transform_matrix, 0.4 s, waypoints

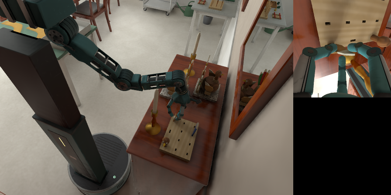R 170 -527 86, -38 -2 -92, -81 49 33, 28, tips 0 -22 152, 20 12 152, -19 11 152. Base. Camera -431 -580 899, 61 23 -76, 39 -92 3
matrix: -0.446 -0.808 -0.384 0.170 -0.872 0.489 -0.016 -0.527 0.201 0.328 -0.923 0.086; gripper: 0.028; thumb: 0.000 -0.022 0.152; index: 0.020 0.012 0.152; middle: -0.019 0.011 0.152
base: 0.000 0.000 0.000

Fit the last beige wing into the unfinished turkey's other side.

matrix: -0.452 -0.804 -0.385 0.169 -0.871 0.491 -0.003 -0.527 0.191 0.334 -0.923 0.076; gripper: 0.013; thumb: 0.000 -0.014 0.152; index: 0.014 0.008 0.152; middle: -0.013 0.007 0.153
